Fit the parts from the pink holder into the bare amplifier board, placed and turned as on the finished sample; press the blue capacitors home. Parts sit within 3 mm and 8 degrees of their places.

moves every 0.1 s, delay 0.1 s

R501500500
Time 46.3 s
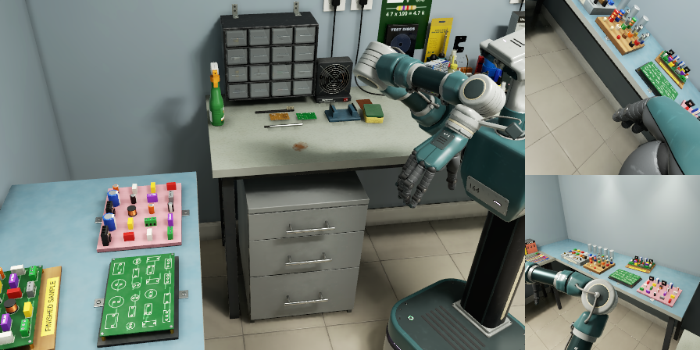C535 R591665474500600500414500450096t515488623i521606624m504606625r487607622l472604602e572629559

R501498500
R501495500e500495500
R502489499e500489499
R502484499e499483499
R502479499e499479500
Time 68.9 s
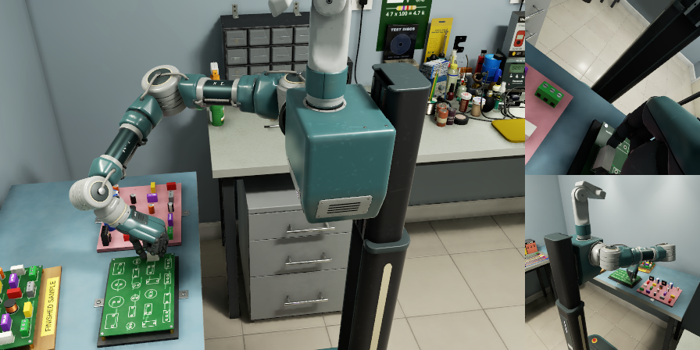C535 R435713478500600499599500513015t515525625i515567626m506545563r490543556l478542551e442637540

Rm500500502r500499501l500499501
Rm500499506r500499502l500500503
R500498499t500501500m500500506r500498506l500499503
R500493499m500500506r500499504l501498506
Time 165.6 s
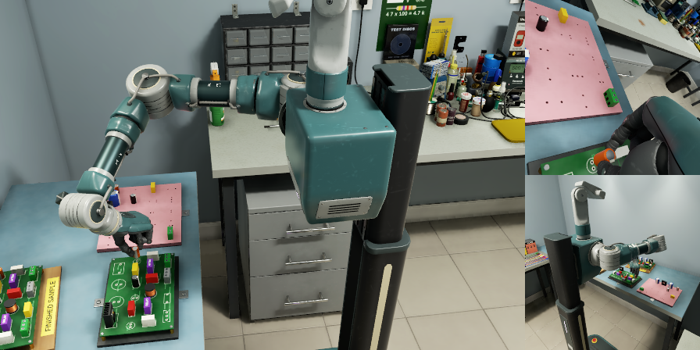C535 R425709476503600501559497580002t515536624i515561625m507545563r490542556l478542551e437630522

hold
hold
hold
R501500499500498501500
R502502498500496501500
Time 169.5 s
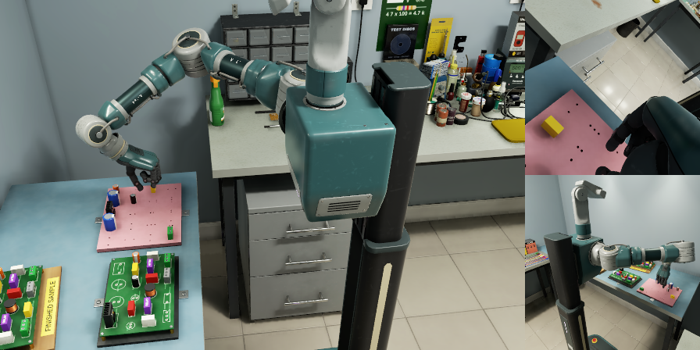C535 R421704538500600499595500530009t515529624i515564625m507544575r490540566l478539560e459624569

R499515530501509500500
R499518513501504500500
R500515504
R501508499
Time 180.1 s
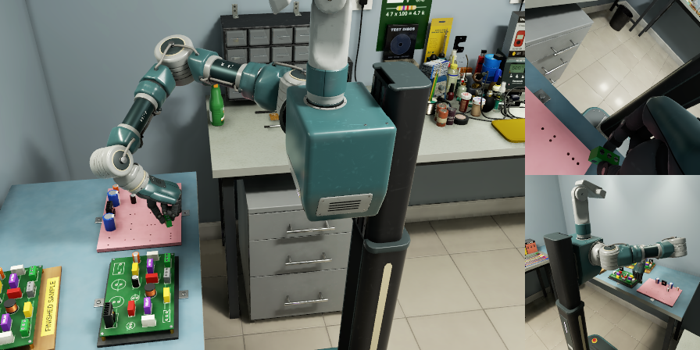C535 R442702498500600500592500540000t515536624i518558626m506544567r490540559l479540554e447623552

R506499466500457500500m500500497r500501498l500501498e482498452
R506499466501457500500e485498452
R505500466501457500500e488498452
R505500466501457500500i503484494m500501499r500501499l500501499e492495455
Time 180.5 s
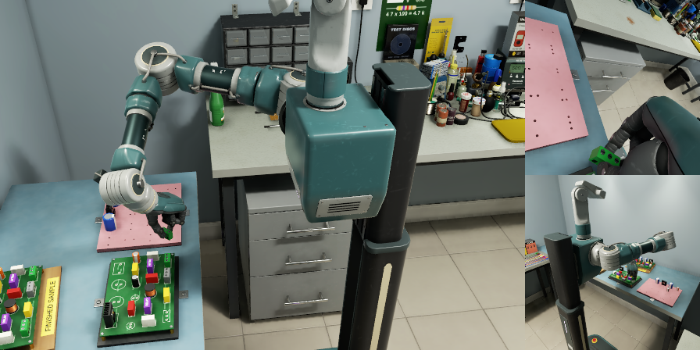C535 R444702484500600500553500585001t515535624i516557625m506544564r490541557l478541551e440621533

R506500466500457500500
R506500466500457500500
R505498466500457501500
R505499466500457501500
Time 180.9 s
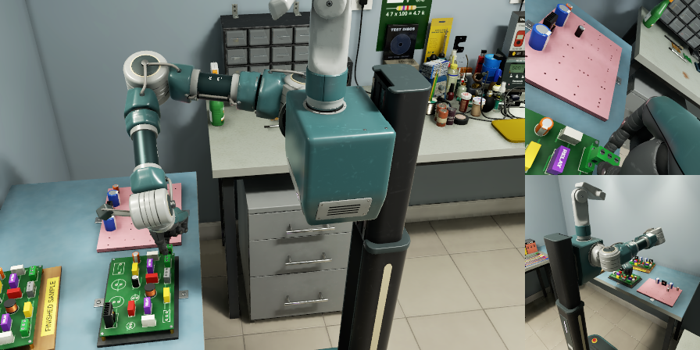C535 R445702471500600501496499600001t515535624i517558625m506545563r490542556l478542551e437619516

R506500466500457501500
R506500467500457500500
R505499467501457500500
R505499467500457501500
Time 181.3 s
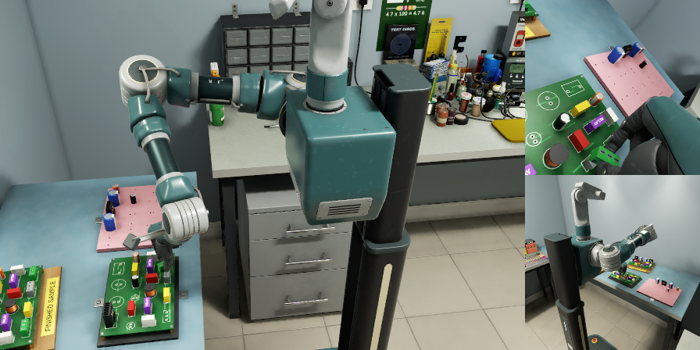C535 R448702456499600501434498575001t515535624i517558625m506545563r490542556l478542551e438615501

R505500466500457501500
R505500467500457501500e501496494
R505500468500459500500e497508505
R505504473500464500500e495517511
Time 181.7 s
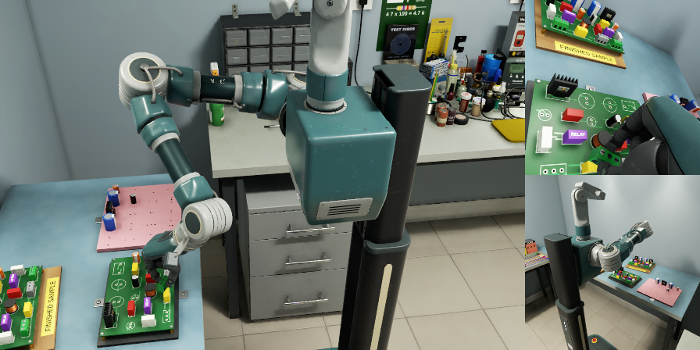C535 R449702443497600500403497525001t515535624i517558625m506545563r490542556l478542551e439614498

R503511480500473500500e496521509
R502516488499483500500e497525508
R502519494499492500500e497527507
R502515498
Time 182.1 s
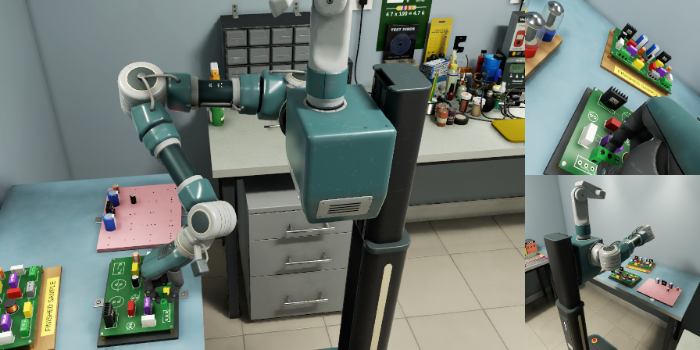C535 R450707436498600499400498491001t515535624i517558625m506545563r490542556l478542551e437623501

R501508500
hold
hold
Rt503516495r499501500
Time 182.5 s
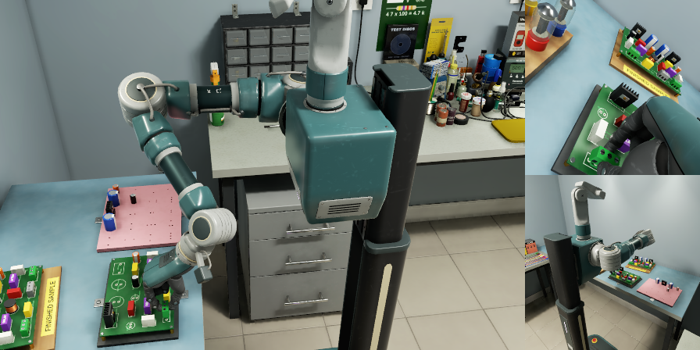C535 R451710435497600499401497490001t515535624i517558625m506545563r490542556l478542551e437625501

hold
R501501500
R502502500499501500500
R502504500
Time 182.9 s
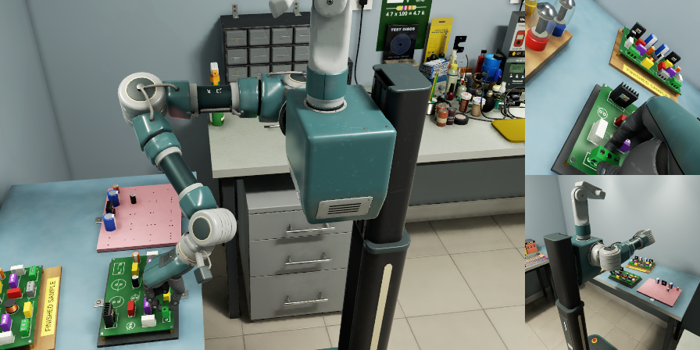C535 R451710436498600499401497490001t516535624i517558625m506545563r489543556l478542551e437625501

R502506500
R501506499
R501506499
R501500499
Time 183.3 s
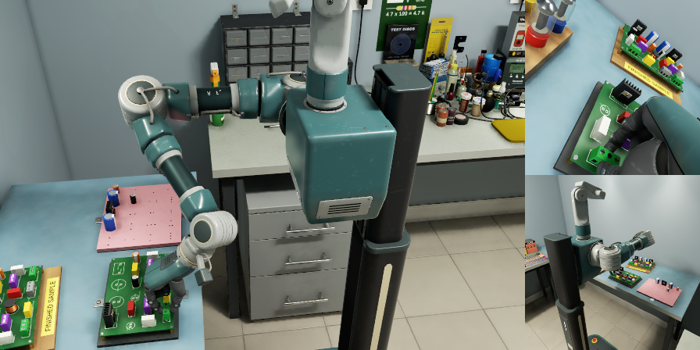C535 R451712436498600498400497491001t516535624i517558625m506545563r489543556l478542551e437627501

hold
hold
hold
hold
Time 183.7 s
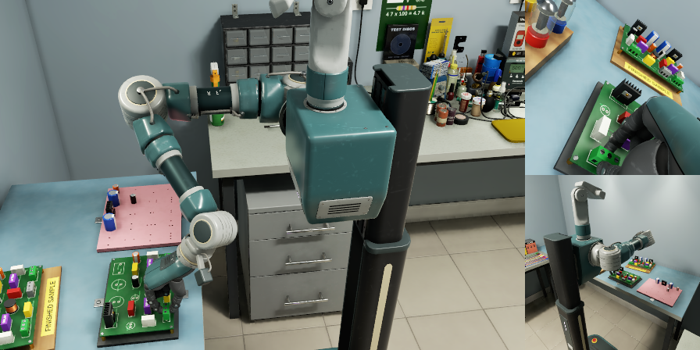C535 R451712436498600498400498491001t516535624i517558625m506545563r489543556l478542551e437627501

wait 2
R501502500500499500500
R501504500499498500500
R501505500498498500500
hold
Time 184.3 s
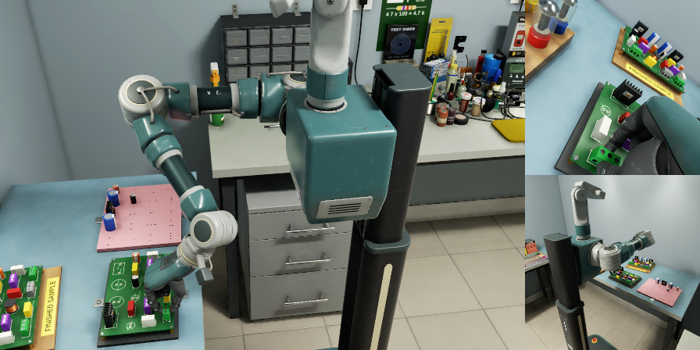C535 R451712436498600496401497489001t516535624i517558625m506545563r489543556l478542551e437627502

R501504500
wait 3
R501501500500499500500
R501499500500498501500
R501497500499498501500
